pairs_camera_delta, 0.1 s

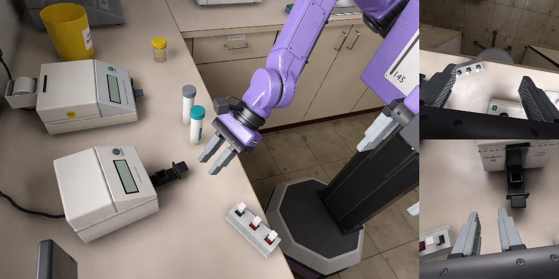R 1 54 586, -59 75 31, -59 -66 47, 28. L 256 45 364, -9 63 77, 30 76 -58, 94. Camera 573, 9 -63 -77

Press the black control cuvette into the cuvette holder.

R: position x=+63 y=+34 z=-16 rotation rx=+0.5 ry=-3.5 rz=-4.2 | L: position x=+0 y=+1 z=+0 rotation rx=+0.0 ry=+0.0 rz=+0.0
